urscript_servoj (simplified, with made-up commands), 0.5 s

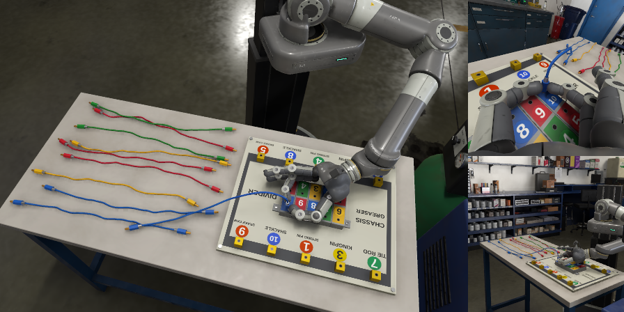R joints -73 102 -66 116 20 35 164, 524 -173 59, 16 -94 -29, -96 -22 16, 8, tips 0 -18 160, 30 95 176, 0 12 161, -30 96 175. Torso joints 810. Base. Camera 910 -409 919, -55 12 -83, 22 97 0
servoj([-1.2724, 1.7850, -1.1465, 2.0271, 0.3492, 0.6048, 2.8625])
rq_move(242)
set_thumb([0.000, -0.018, 0.160])
set_index([0.030, 0.095, 0.176])
set_middle([0.000, 0.012, 0.161])
set_ring([-0.030, 0.096, 0.175])
set_torso([0.810])
set_base([0.000, 0.000, 0.0000])

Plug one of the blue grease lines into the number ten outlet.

servoj([-1.2696, 1.7659, -1.1583, 2.0461, 0.3492, 0.5916, 2.8442])
rq_move(228)
set_thumb([0.000, -0.021, 0.158])
set_index([0.030, 0.122, 0.160])
set_middle([0.000, 0.018, 0.160])
set_ring([-0.030, 0.122, 0.159])
set_base([0.000, 0.000, -0.0006])
